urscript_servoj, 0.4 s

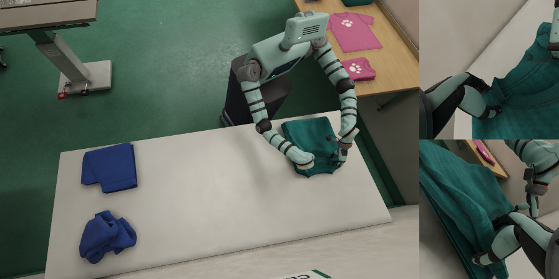R joints 67 17 6 61 99 -131 -20, 625 -150 61, 0 0 -100, 7 100 0, 60, tips 13 3 105, 17 76 106, 3 77 105. L joints 89 22 -60 51 74 -69 50, 707 5 61, 0 0 -100, -95 32 0, 23, tips 13 -20 104, 17 -55 104, 3 -56 105. Torso joints 177. Base. Camera 638 -771 1147, -33 18 -93, 48 88 0
servoj([1.1632, 0.3028, 0.1021, 1.0574, 1.7225, -2.2854, -0.3480]) # right
rq_move(64) # right
set_thumb([0.013, 0.003, 0.105]) # right
set_index([0.017, 0.076, 0.106]) # right
set_middle([0.003, 0.077, 0.105]) # right
servoj([1.5485, 0.3803, -1.0493, 0.8948, 1.2938, -1.1956, 0.8732]) # left
rq_move(182) # left
set_thumb([0.013, -0.020, 0.104]) # left
set_index([0.017, -0.055, 0.104]) # left
set_middle([0.003, -0.056, 0.105]) # left
set_torso([0.177])
set_base([0.000, 0.000, 0.0000])

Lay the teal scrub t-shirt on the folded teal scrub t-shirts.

servoj([1.1562, 0.3063, 0.1014, 1.0670, 1.7309, -2.2932, -0.3417]) # right
rq_move(68) # right
set_thumb([0.013, 0.002, 0.105]) # right
set_index([0.017, 0.074, 0.106]) # right
set_middle([0.003, 0.076, 0.105]) # right
servoj([1.5536, 0.3671, -1.0474, 0.8656, 1.2937, -1.1839, 0.8555]) # left
set_index([0.017, -0.056, 0.105]) # left
set_middle([0.003, -0.055, 0.105]) # left
set_base([0.000, 0.000, 0.0002])
